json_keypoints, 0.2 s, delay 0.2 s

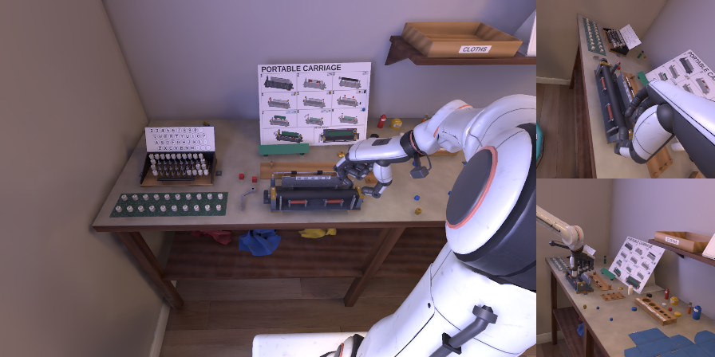R 516 -111 86, 0 1 -100, 65 76 1, 13, tips 24 42 155, 25 91 157, 9 62 105, -14 57 94, -30 55 84. Base. Camera 22 154 628, 71 -1 -71, -2 -100 0
{"arm": {"points": [516.8, -112.1, 205.6, 505.5, -123.4, 85.5, 526.9, -98.0, 85.7], "thumb": [24.2, 41.9, 154.8], "index": [24.8, 91.3, 156.9], "middle": [8.5, 61.6, 105.4], "ring": [-14.1, 57.2, 94.0], "little": [-29.9, 55.5, 84.5]}, "base": [0.0, 0.0, 0.000]}

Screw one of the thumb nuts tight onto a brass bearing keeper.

{"arm": {"points": [504.8, -212.6, 205.6, 489.9, -221.2, 85.7, 518.5, -204.2, 85.5], "thumb": [24.3, 41.7, 154.8], "index": [24.7, 91.3, 156.8], "middle": [8.5, 61.7, 105.5], "ring": [-14.1, 57.3, 93.7], "little": [-30.3, 56.1, 83.7]}}
